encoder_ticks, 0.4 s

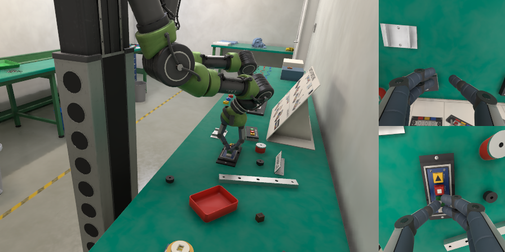R joints -51 16 63 30 -104 52, 310 146 45, 3 0 -100, 100 0 3, 0, tips 0 -11 145, 12 7 146, -12 7 146. L joints 34 -18 108 -34 -68 -118, 299 437 87, 0 0 -100, 2 100 0, 25, tips 0 21 146, 12 -20 147, -12 -20 147. Torso joints 778. Base. Camera 425 -707 490, -28 87 -40, 94 33 5
1466,2232,2768,2390,867,2639,0,0,-11,145,12,7,146,-12,7,146,2434,1842,3271,1656,1279,705,25,0,21,146,12,-20,147,-12,-20,147,778,0,0,2048

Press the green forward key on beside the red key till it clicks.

1464,2244,2723,2385,891,2625,0,0,-4,143,12,2,145,-12,4,144,2435,1844,3271,1657,1277,703,25,0,22,145,12,-20,147,-12,-20,147,777,0,0,2048
